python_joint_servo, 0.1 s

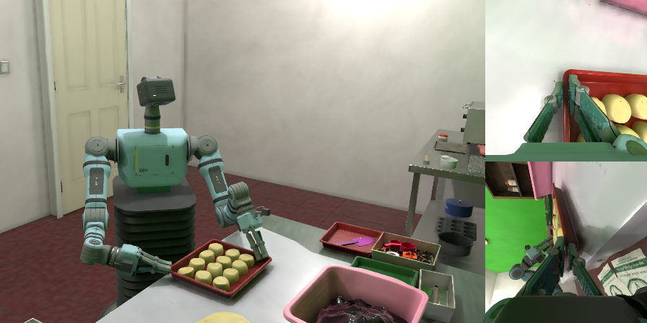R joints 42 2 54 77 -82 9, 543 -12 37, 19 95 -24, -6 -23 -97, 5. L joints 29 13 110 -2 -105 -136, 507 325 37, 54 26 -80, 67 -71 23, 10. Torso joints 176. Camera 1887 -175 781, -92 28 -27, 27 96 4
right.servo_j([0.734, 0.043, 0.941, 1.339, -1.426, 0.160])
right.gripper.move(0.005)
left.servo_j([0.509, 0.226, 1.926, -0.039, -1.840, -2.382])
left.gripper.move(0.010)
torso.move(0.176)

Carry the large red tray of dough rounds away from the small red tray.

right.servo_j([0.729, 0.040, 0.936, 1.327, -1.416, 0.141])
right.gripper.move(0.000)
left.servo_j([0.499, 0.220, 1.924, -0.042, -1.827, -2.382])
left.gripper.move(0.000)
